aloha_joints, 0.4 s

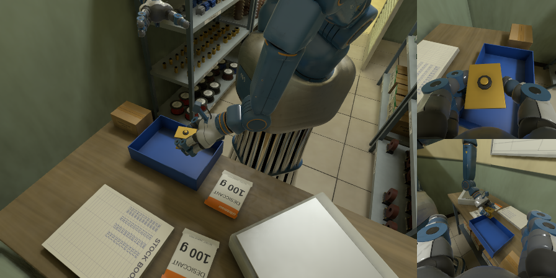R joints 23 43 10 100 50 75 -52, 459 -81 341, -10 98 -17, 99 11 5, 115, tips 0 -72 116, 15 70 117, -15 70 117. L joints 24 46 -10 130 131 50 -103, 459 224 146, 72 -38 -58, -46 -89 1, 38, tips 0 30 115, 15 -31 117, -16 -30 117. Torso joints 338. Camera 548 698 660, -21 -64 -74, -96 28 3
[0.410, 0.804, -0.174, 2.270, 2.281, 0.871, -1.802, 0.33, 0.000, 0.030, 0.115, 0.015, -0.031, 0.117, -0.016, -0.030, 0.117, 0.406, 0.752, 0.178, 1.738, 0.870, 1.308, -0.910, 1.00, 0.000, -0.072, 0.116, 0.015, 0.070, 0.117, -0.015, 0.070, 0.117, 0.338]

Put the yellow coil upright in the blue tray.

[0.328, 0.942, -0.132, 2.169, 2.380, 0.860, -1.852, 0.20, 0.000, 0.014, 0.107, 0.016, -0.015, 0.111, -0.015, -0.016, 0.112, 0.406, 0.750, 0.178, 1.741, 0.870, 1.308, -0.911, 1.00, 0.000, -0.072, 0.116, 0.015, 0.070, 0.117, -0.015, 0.070, 0.117, 0.338]
